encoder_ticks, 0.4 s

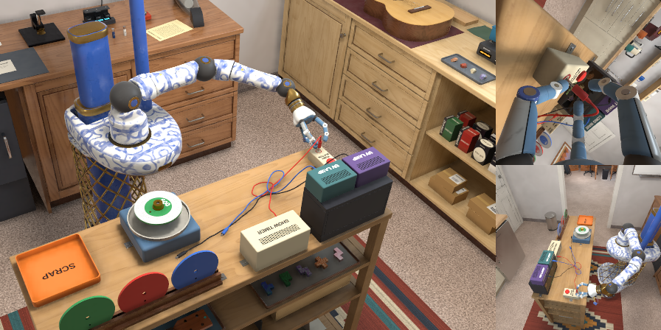R joints -93 88 -75 57 19 45 72, 518 529 81, 88 -12 -46, 47 2 88, 37, tips 0 -26 147, 23 13 146, -23 13 147. Torso joints 543. Base. Camera 1575 -841 1385, -55 53 -64, 66 75 5
995,3045,1196,2695,2261,2564,2869,37,0,-26,147,23,13,146,-23,13,147,543,0,0,2048

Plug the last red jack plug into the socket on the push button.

1057,2966,1269,2645,2298,2624,2801,37,0,-26,147,23,13,146,-23,13,147,543,0,0,2048
